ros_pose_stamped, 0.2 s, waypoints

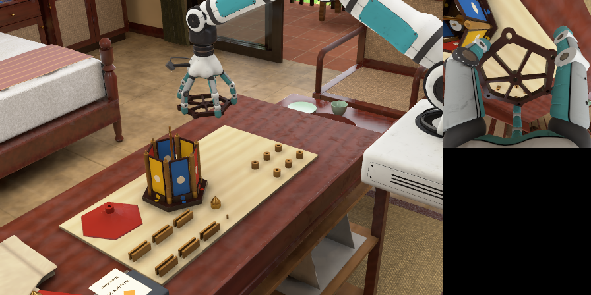R 727 26 220, 1 0 -100, -21 -98 0, 144, tips 0 -79 147, 92 -30 144, 48 65 147, -47 65 147, -89 -29 145. Base. Camera -236 1131 875, 56 -67 -49, -78 -62 -4
pose: {position: {x: 0.7268, y: 0.0263, z: 0.2203}, orientation: {x: -0.995, y: 0.104, z: -0.003, w: 0.000}}
gripper: {position: 0.1437}
thumb: {thumb_x: 0.0000, thumb_y: -0.0790, thumb_z: 0.1475}
index: {index_x: 0.0916, index_y: -0.0299, index_z: 0.1441}
middle: {middle_x: 0.0477, middle_y: 0.0650, middle_z: 0.1471}
ring: {ring_x: -0.0470, ring_y: 0.0645, ring_z: 0.1473}
little: {little_x: -0.0889, little_y: -0.0290, little_z: 0.1452}
base: {forward: 0.0000, left: 0.0000, turn_left: 0.000}

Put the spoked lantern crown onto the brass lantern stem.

pose: {position: {x: 0.7194, y: 0.0727, z: 0.2418}, orientation: {x: -0.997, y: 0.078, z: -0.001, w: 0.001}}
gripper: {position: 0.1291}
thumb: {thumb_x: 0.0000, thumb_y: -0.0510, thumb_z: 0.1488}
index: {index_x: 0.0905, index_y: -0.0290, index_z: 0.1446}
middle: {middle_x: 0.0277, middle_y: 0.0429, middle_z: 0.1492}
ring: {ring_x: -0.0272, ring_y: 0.0433, ring_z: 0.1493}
little: {little_x: -0.0886, little_y: -0.0288, little_z: 0.1453}
base: {forward: 0.0000, left: 0.0002, turn_left: 0.000}
